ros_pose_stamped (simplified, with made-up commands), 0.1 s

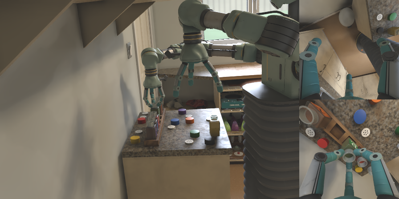R 609 -245 131, 0 0 -100, -9 100 0, 27, tips 0 -22 146, 19 10 146, -18 10 146. L 483 224 317, 0 0 -100, 0 -100 0, 142, tips 0 82 147, 71 -41 147, -71 -41 147. Base. Camera 661 1161 568, -2 -96 -28, -99 5 -10
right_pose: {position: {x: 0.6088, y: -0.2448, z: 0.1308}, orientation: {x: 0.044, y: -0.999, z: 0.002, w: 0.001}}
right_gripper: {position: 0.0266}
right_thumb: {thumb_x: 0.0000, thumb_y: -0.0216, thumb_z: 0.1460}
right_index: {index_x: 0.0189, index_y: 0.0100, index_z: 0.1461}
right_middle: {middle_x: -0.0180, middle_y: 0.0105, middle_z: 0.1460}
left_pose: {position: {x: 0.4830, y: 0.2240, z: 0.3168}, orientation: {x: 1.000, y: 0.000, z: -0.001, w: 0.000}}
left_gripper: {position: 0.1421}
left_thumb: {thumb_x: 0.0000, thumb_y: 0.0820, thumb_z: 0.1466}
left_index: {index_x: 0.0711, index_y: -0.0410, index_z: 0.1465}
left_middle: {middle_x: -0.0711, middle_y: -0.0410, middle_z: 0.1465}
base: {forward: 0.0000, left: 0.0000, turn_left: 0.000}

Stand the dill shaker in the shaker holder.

right_pose: {position: {x: 0.6081, y: -0.2448, z: 0.1254}, orientation: {x: 0.045, y: -0.999, z: 0.002, w: 0.001}}
right_gripper: {position: 0.0116}
right_thumb: {thumb_x: 0.0000, thumb_y: -0.0107, thumb_z: 0.1415}
right_index: {index_x: 0.0055, index_y: 0.0016, index_z: 0.1391}
right_middle: {middle_x: -0.0045, middle_y: 0.0027, middle_z: 0.1396}
left_pose: {position: {x: 0.4831, y: 0.2241, z: 0.3168}, orientation: {x: 1.000, y: 0.000, z: -0.002, w: 0.000}}
base: {forward: -0.0002, left: -0.0001, turn_left: 0.000}
